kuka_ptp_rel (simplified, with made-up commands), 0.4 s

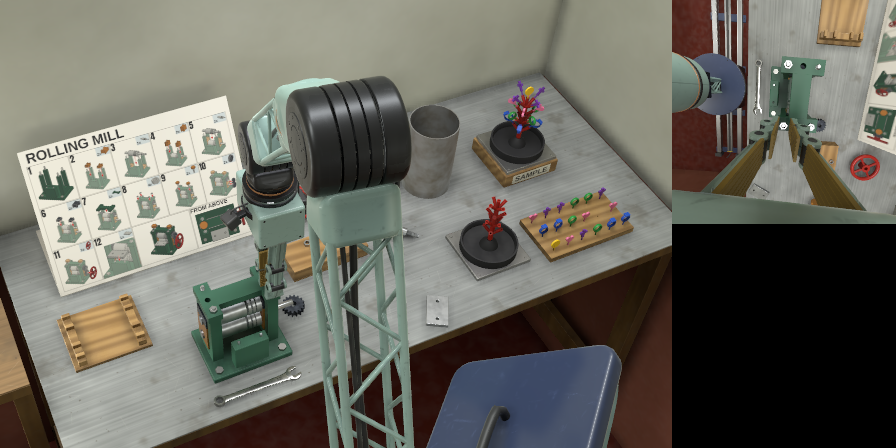R joints 101 17 122 0 41 -95, -78 -569 183, 0 0 -100, -10 -100 0, 21. Torso joints 33. Base. Camera 411 469 1611, -34 -58 -74, -88 47 4

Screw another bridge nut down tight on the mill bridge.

PTP_REL {A1 0.13, A2 -0.09, A3 0.18, A4 0.39, A5 -0.41, A6 -33.46}
GRIP(20.9)
